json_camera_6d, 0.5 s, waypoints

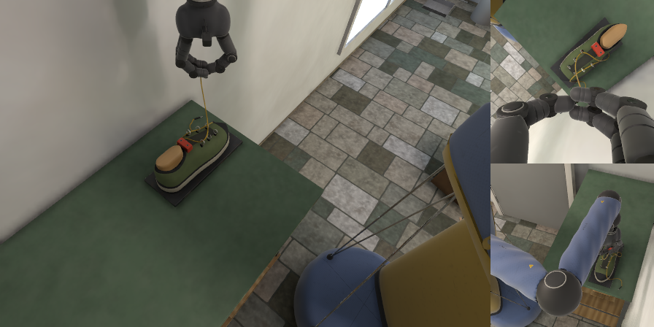R -93 -223 739, -5 54 84, -99 7 -10, 0, tips 0 -8 158, 15 6 159, -15 7 160. Base. Camera 792, 5 -54 -84
{"arm": {"position": [-0.093, -0.223, 0.739], "rotation": [0.112, 0.839, -0.532, -0.992, 0.067, -0.103], "gripper": 0.000, "thumb": [0.000, -0.008, 0.158], "index": [0.015, 0.006, 0.159], "middle": [-0.015, 0.007, 0.160]}, "base": [0.000, 0.000, 0.000]}

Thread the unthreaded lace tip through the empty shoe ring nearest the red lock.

{"arm": {"position": [-0.197, -0.190, 0.721], "rotation": [0.011, 0.839, -0.543, -0.998, -0.020, -0.051], "gripper": 0.000, "thumb": [0.000, -0.006, 0.156], "index": [0.015, 0.004, 0.158], "middle": [-0.015, 0.005, 0.159]}, "base": [0.000, 0.000, 0.000]}
